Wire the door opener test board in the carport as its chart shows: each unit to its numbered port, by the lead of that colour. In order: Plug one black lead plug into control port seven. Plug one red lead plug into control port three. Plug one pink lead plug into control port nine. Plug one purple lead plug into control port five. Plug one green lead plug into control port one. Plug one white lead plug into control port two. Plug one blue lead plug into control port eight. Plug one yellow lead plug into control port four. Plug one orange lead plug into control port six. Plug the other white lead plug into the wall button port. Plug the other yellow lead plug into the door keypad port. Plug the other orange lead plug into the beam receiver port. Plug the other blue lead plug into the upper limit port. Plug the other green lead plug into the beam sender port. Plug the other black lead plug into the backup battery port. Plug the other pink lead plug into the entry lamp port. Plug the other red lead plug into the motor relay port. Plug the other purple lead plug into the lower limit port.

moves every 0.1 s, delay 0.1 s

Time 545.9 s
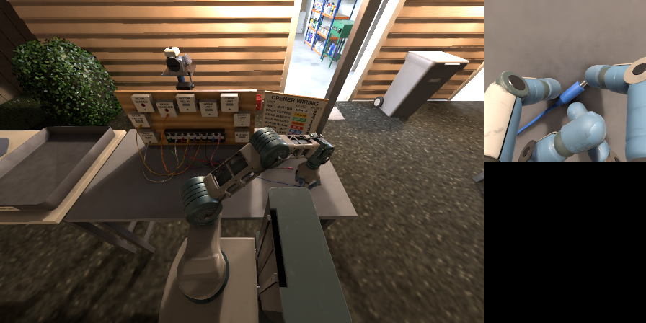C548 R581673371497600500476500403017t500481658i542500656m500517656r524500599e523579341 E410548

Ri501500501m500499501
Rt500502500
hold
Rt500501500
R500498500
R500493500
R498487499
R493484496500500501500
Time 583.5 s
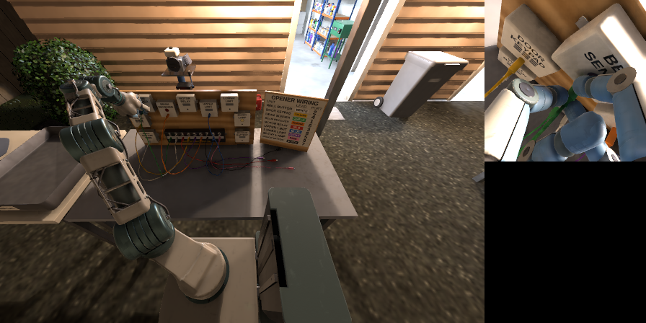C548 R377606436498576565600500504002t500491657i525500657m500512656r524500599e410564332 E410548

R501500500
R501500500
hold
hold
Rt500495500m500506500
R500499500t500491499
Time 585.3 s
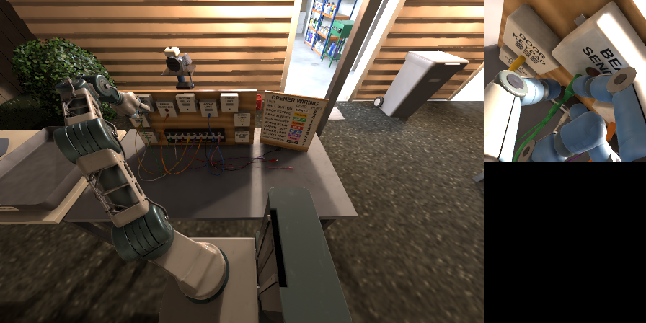C548 R377603433497575566600500504021t500480657i525500657m500520657r524500599e410562329 E410548

R501483461
R501490453499500500500
R501494449
R501496448
R501496448
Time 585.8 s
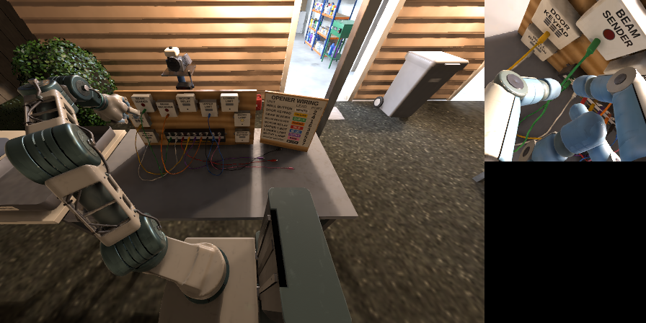C548 R378597410497575566600500505021t500480657i525500657m500520657r524500599e414553309 E410548

R501496449
R501496454
R501497460
R500498472
R500499483
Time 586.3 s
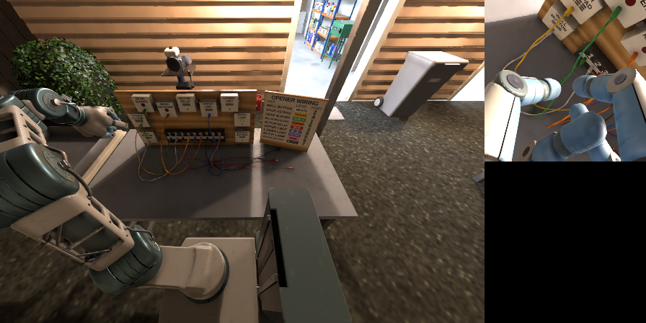C548 R378595385497575566600500505021t500480657i525500657m500520657r524500599e421547288 E410548

R500500493e498500493
hold
hold
hold
B499500500
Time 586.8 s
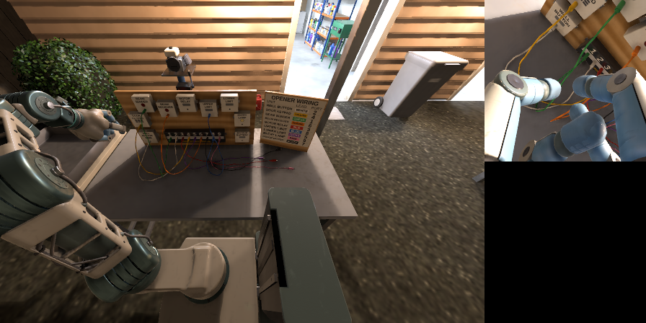C548 R378595382497576565600500504021t500480657i525500657m500520657r524500599e421547284 E410548

B491500500
B477500500
R503499500 B462500500
B452500501
B448500501
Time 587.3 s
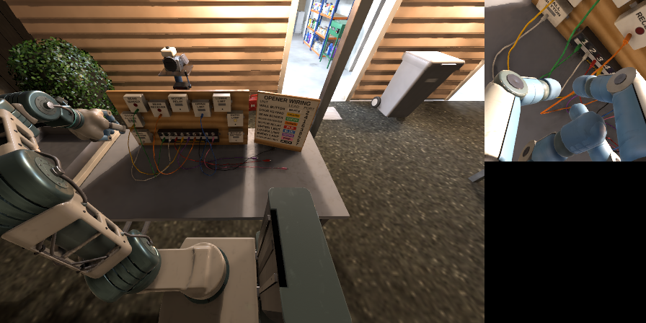C548 R378595382497576565600500504021t500480657i525500657m500520657r524500599e418547284 E410548

B450500501
B457500500
B469500500
B484500500
hold
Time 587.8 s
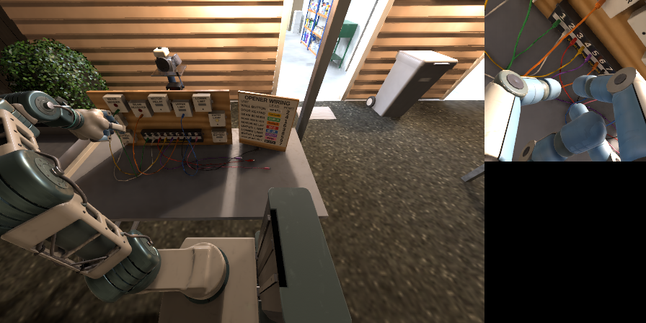C548 R378594382497576565600500504021t500480657i525500657m500520657r524500599e419547284 E410548

hold
hold
hold
hold
hold
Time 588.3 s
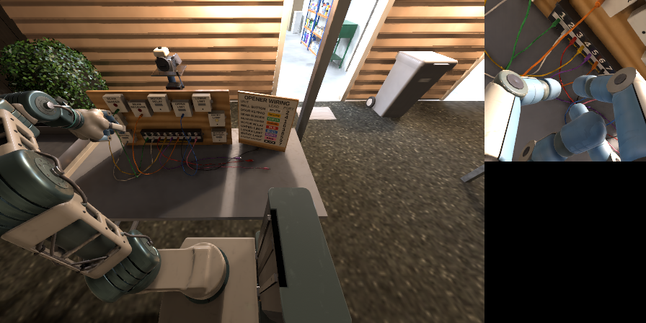C548 R378595382497576565600500504021t500480657i525500657m500520657r524500599e421547284 E410548

hold
R506502500499500500500
R513506500498499500500
R525510501496499500500
R537515502494499500500
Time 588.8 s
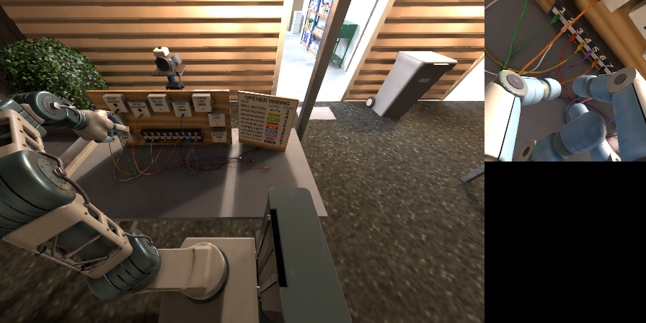C548 R382597382497577564600500505021t500480657i525500657m500520657r524500599e423546283 E410548

R546520502492498500500
R552522502491497500500
R555523502491497499500
R555523503491498499500
R555523505491498499500
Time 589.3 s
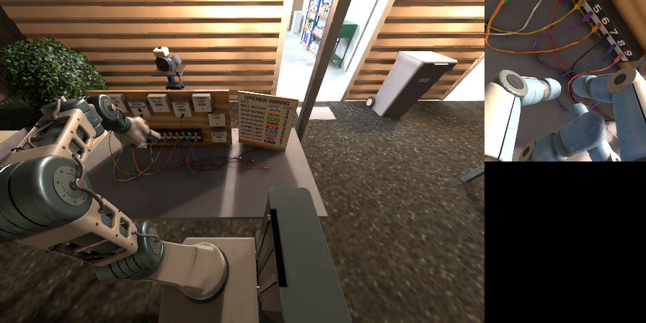C548 R408608383496585552600500509021t500480657i525500657m500520657r524500599e432545281 E410548

R555523507491497499500
R555522511491497500500
R554521515491498500500
R554521518491498499500
R553520519491498498500
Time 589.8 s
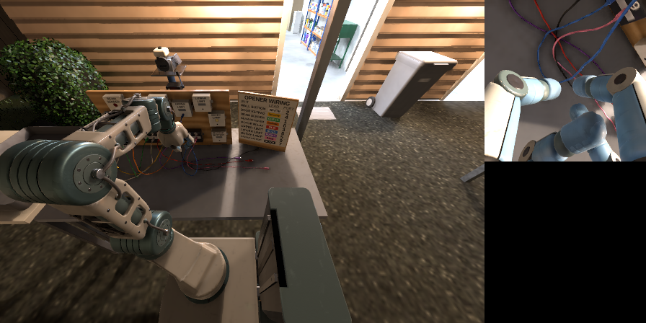C548 R438620388495593537599500514021t500480657i525500657m500520657r524500599e436545292 E410548

R553519519491498499500
R553519520492497499500
R554520520492498498500
R552520519492498498500
R549520518493498499500
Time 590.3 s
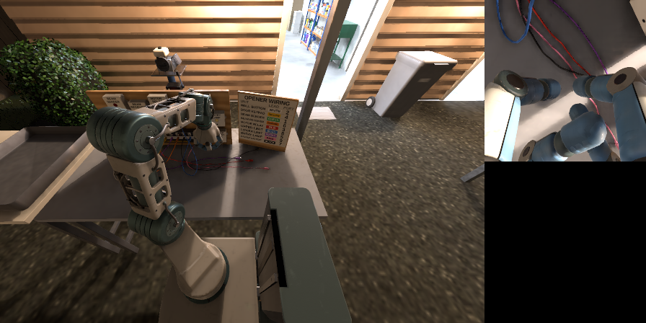C548 R467631398496598521598500518021t500480657i525500657m500520657r524500599e447547316 E410548

R547519516493498499500
R542518514494498498500
R537517512495498498500
R533515509495499498500
R530514508496499498500
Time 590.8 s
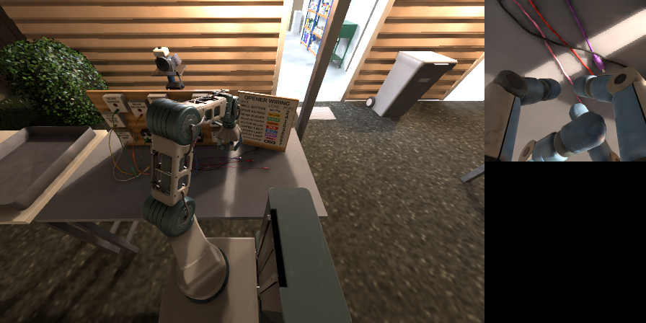C548 R490642406498600508598501522021t500480657i525500657m500520657r524500599e463553336 E410548

R527514507497499499500
R525513506497499499500
R525513505496499499500
R524513505496499498500
R524513506497499498500
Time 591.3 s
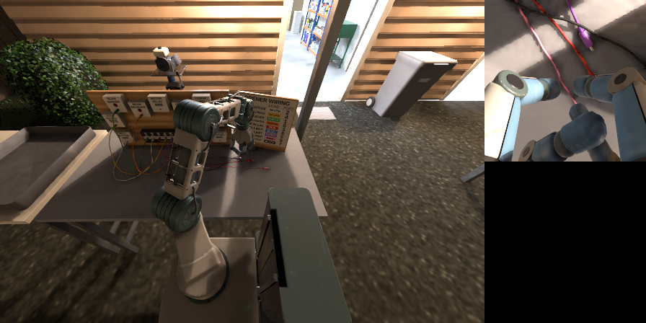C548 R505649409499600500597501524021t500480657i525500657m500520657r524500599e473560347 E410548

R524513506497499499500
R525514506496499499500
R525514506496499498500
R524513506497499498500
R524513505497499499500
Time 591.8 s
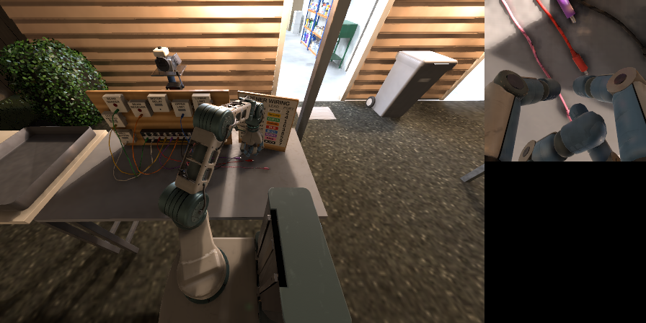C548 R518656412502600493597500526021t500480657i525500657m500520657r524500599e482567357 E410548

R525514505497498499500
R524513505497498499500
R519510505497499498500
R514508503
R507504501499500499500
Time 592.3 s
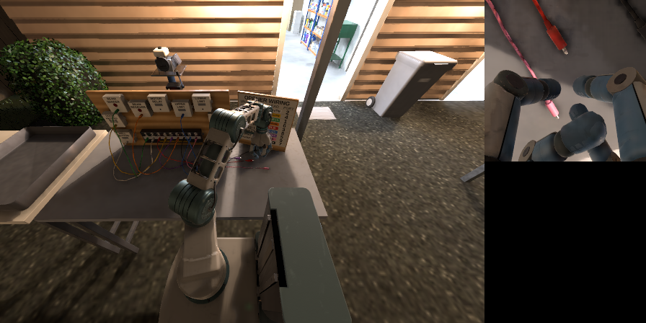C548 R530663414504599487596500528021t500480657i525500657m500520657r524500599e491576364 E410548

hold
R500500500
hold
R500500500t500504500i507500499m500496500
Ri510500501
Ri515500504
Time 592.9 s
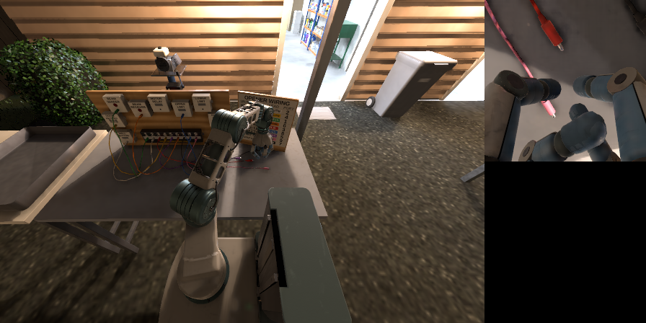C548 R532664415504599486596500528019t500481657i526500657m500519657r524500599e493577366 E410548

Ri515500503
Ri515500503
Ri516500502
Ri516500501
Ri516500500
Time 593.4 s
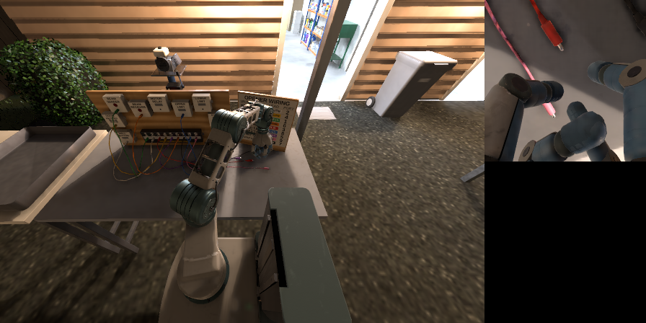C548 R532664415504599487596500528013t500484657i548500661m500516657r524500599e493577366 E410548

Ri516500499
Ri516500499
Ri516500498
Ri516500497
Ri516500496
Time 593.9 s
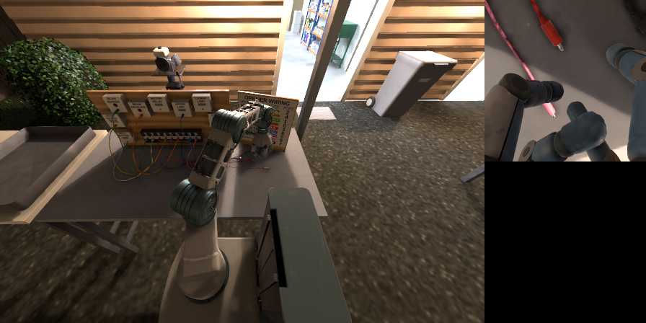C548 R532664415504599487596500528013t500484657i572500661m500516657r524500599e493577366 E410548

Ri509500498
Ri512500497
Ri511500496
Ri511500496
Ri509500497
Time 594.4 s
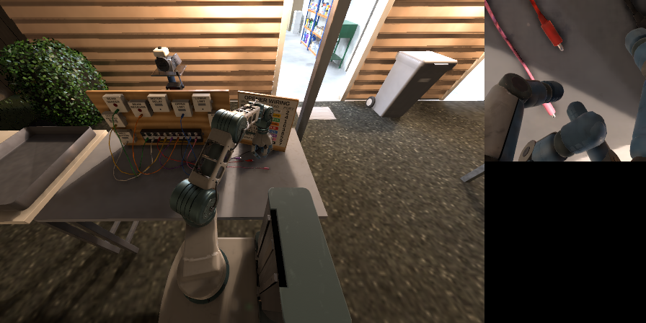C548 R532664415504599487596500528013t500484657i591500656m500516657r524500599e493577366 E410548

Ri506500498
Ri505500498
Ri505500498
Ri505500498
Ri504500498
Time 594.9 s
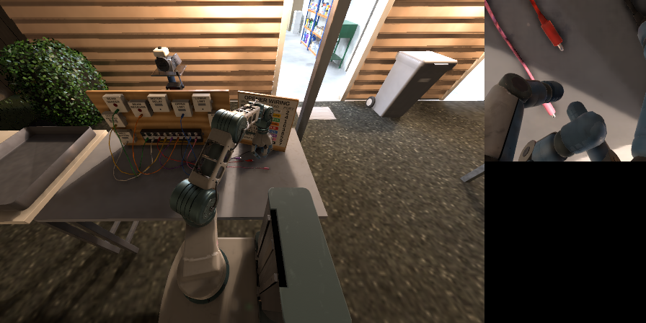C548 R532664415504599487596500528013t500484657i602500652m500516657r524500599e493577366 E410548

Ri504500498
Ri504500498
hold
R500500501i502500499
R499504504
R499508507i501500500
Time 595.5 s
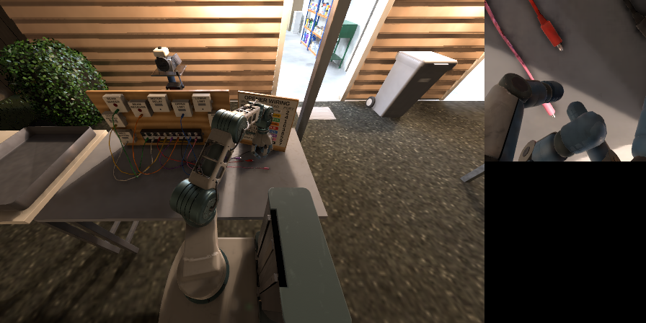C548 R532664415504599487596500528013t500484657i608500649m500516657r524500599e493578366 E410548

R498512511
R498514513
R498513510
R499510504
R501505495
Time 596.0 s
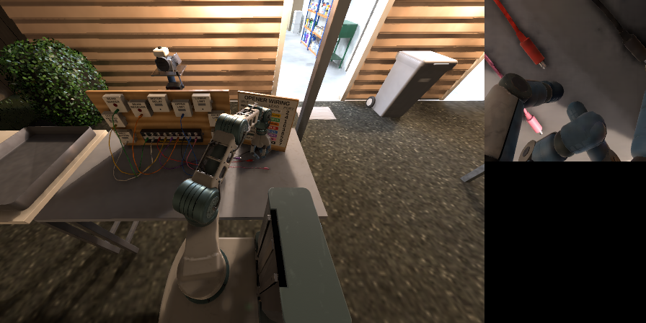C548 R531670420504599486596500528013t500484657i609500649m500516657r524500599e494584370 E410548

R504501486
R505499482
R505499482
R505500482
R506500481
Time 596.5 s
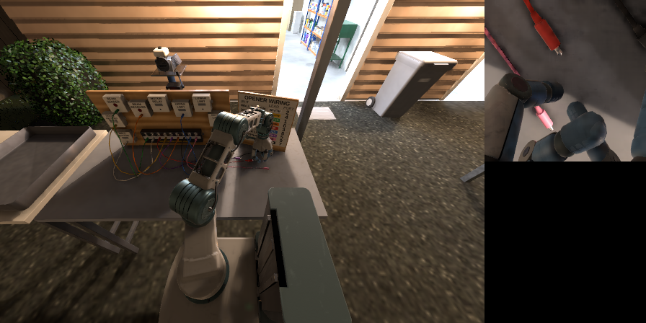C548 R533671413504599487596500528013t500484657i609500649m500516657r524500599e494580366 E410548

R506500482
R505500482
R504500482
R505498483
R504491489
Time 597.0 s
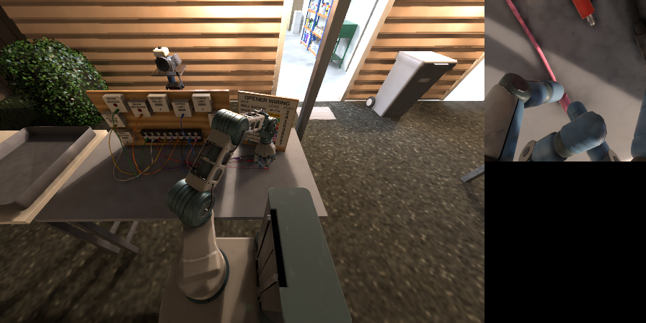C548 R536671403504599487596500528013t500484657i609500649m500516657r524500599e494575361 E410548

R501483496m500500501
R499482500
R499486502
R500493501
hold
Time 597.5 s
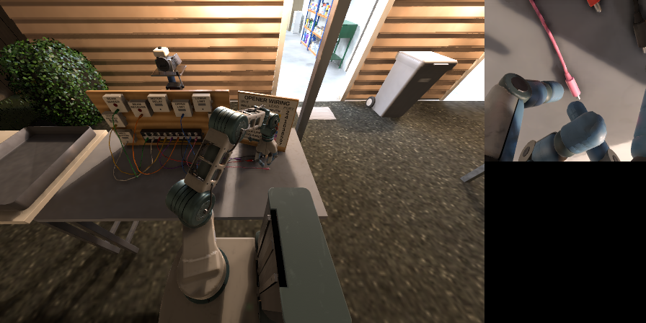C548 R536664401504599487596500528013t500484657i609500649m500516658r524500599e493571358 E410548

hold
hold
R503502503
R506505507
R509509509
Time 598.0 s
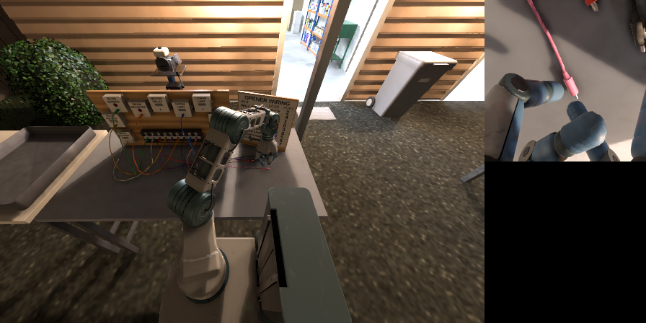C548 R537664402504599486596500528013t500484657i609500649m500516658r524500599e493572359 E410548

R508511508
R505511505
R502510502
R500509497
R500507493
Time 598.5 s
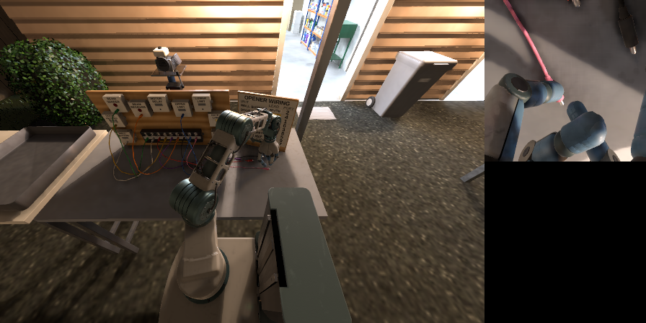C548 R540670405504599486596500528013t500484657i609500649m500516658r524500599e497576362 E410548

R500503488
R500502484t500499501
R501502481t500498502
R501501481t500497503
R501493488t500496504
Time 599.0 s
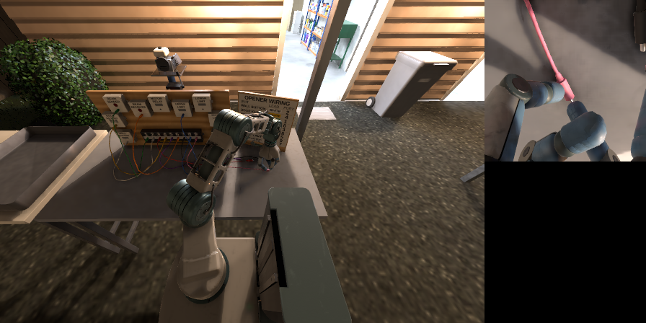C548 R540671398504599487596500528013t500484658i609500649m500516658r524500599e496573358 E410548

R500483497t500499501
R499482501t500502498
R500486502
R500493500
R500497500
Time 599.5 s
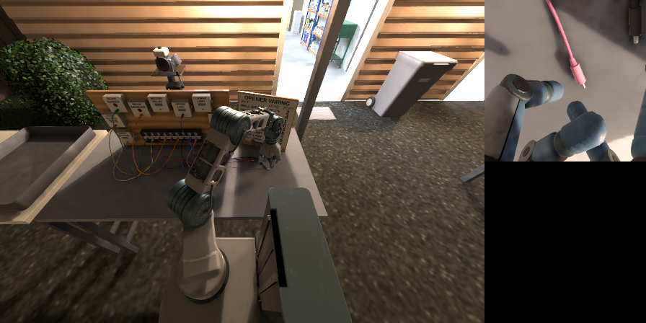C548 R540664396504599487596500528013t500484658i609500649m500516658r524500599e495570356 E410548

hold
hold
R499500501500503500500
R498500503500508500500
R497499505501514500500
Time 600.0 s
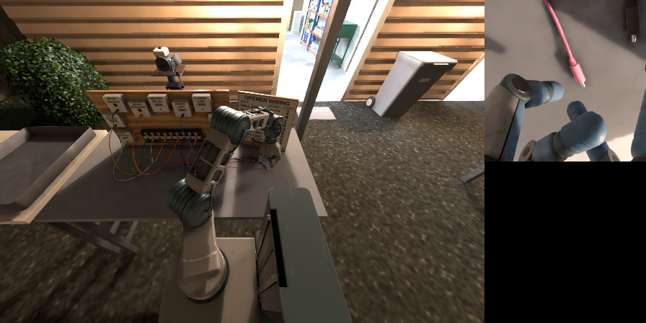C548 R540664396504599486597500525013t500484658i609500649m500516658r524500599e494570356 E410548

R496499507501520500500
R494499509501525500500
R494499510501527500500
R494498509501527500500
R494498509502527500500
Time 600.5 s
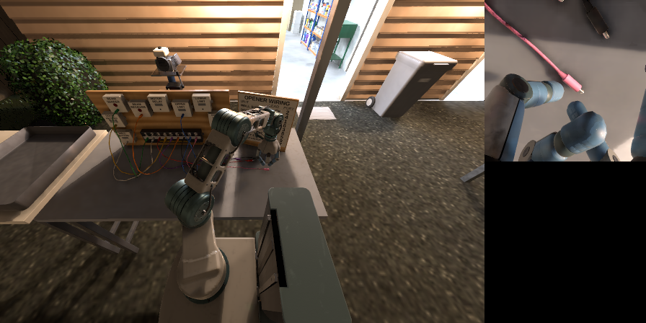C548 R537663401498599488598499483013t500484658i609500649m500516658r524500599e495572357 E410548

R494498509502527500500
R494499509501527500500
R494499509501527500500
R494498509501527499500
R494498509501527499500
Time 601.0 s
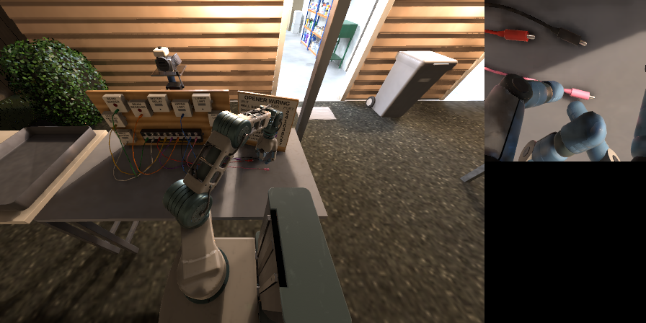C548 R533662406494599492577500437013t500484658i609500649m500516658r524500599e495575357 E410548

R494499509501527499500
R494499510501527499500
R493498510501527499500
R493498509501527499500
R493498509501527499500
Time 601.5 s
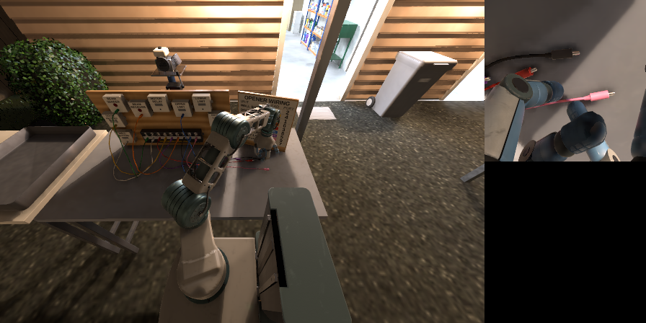C548 R530661411493600497536499407013t500484658i609500649m500516658r524500599e494576358 E410548

R493499509501527499500
R494499509500527499500
R494501509500525499500
R494504508500522499500
R495507506500515499500
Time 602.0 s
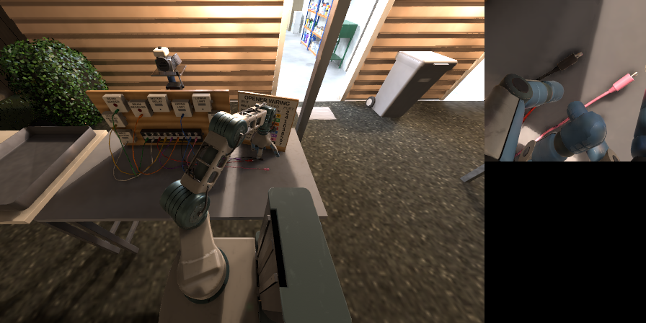C548 R527661416494600501488500401013t500484658i609500649m500516658r524500599e492576358 E410548

R497508503500508499500
R500506501
hold
hold
hold
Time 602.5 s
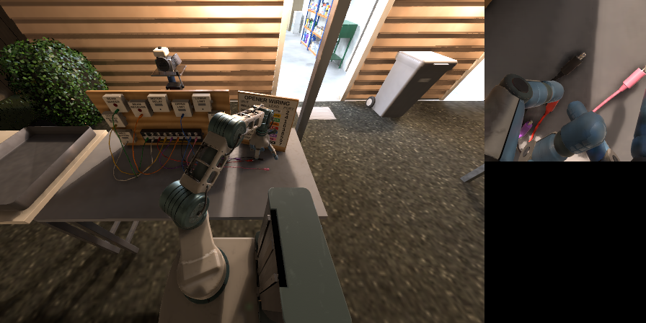C548 R526664418495600501477500403013t500484658i609500649m500516658r524500599e491577360 E410548

Ri493500504
Ri492500504
Ri485500508
Ri485500507
Ri485500507
Ri484500506
